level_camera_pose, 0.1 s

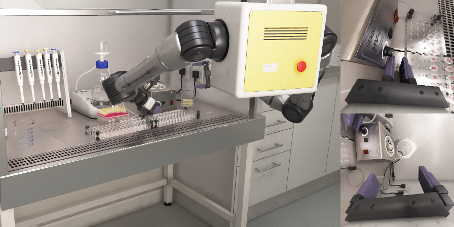R 136 355 1896, -88 18 43, -16 -98 8, 94. L -49 521 1837, 61 65 46, 60 1 -80, 16. Base. Camera 550, 1 28 96, 100 -3 0
R534589724412518543484402508094 L488630709561565546560501420016 B500500500

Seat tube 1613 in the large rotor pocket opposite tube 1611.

R534589724411518543484402508094 L489631710561565546560500420016
